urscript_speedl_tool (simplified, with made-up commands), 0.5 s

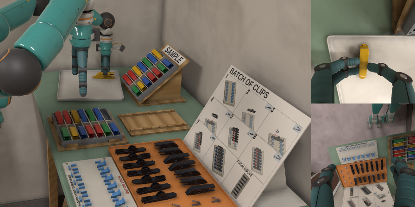R -166 432 1132, 0 100 0, -20 0 98, 126, tips 0 -75 146, 12 74 147, -12 74 147. L -183 718 1968, -1 100 -1, 9 -1 -100, 15, tips 0 17 129, 12 -15 130, -12 -15 130. Base. Camera 1545, 2 40 92, 100 -5 0

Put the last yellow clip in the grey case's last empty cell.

right: speedl(in_tool([0.000, 0.000, 0.000, 0.00, 0.00, 0.00]), a=5)
right: rq_move(0)
right: set_thumb([0.000, 0.000, 0.000])
right: set_index([0.000, 0.000, 0.000])
right: set_middle([0.000, 0.000, 0.000])
left: speedl(in_tool([0.000, 0.005, -0.052, 0.00, 0.00, -0.02]), a=5)
left: rq_move(255)
left: set_thumb([0.000, -0.004, -0.001])
left: set_index([0.000, 0.002, 0.000])
left: set_middle([0.000, 0.002, 0.000])
set_base([0.000, 0.000, 0.000])
